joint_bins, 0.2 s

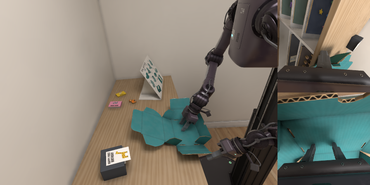R joints 16 19 -84 89 14 -63 59, 328 47 838, 42 10 -90, -24 97 0, 49. L joints -27 51 -72 101 68 -18 -24, 199 258 862, 76 9 -65, 56 43 71, 0. Torso joints 920. Base. Camera 323 746 1494, 30 -81 -50, -95 -29 -11

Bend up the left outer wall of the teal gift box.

128 128 128 128 128 128 128 115 126 142 128 155 123 126 131 3 128 128 128 128
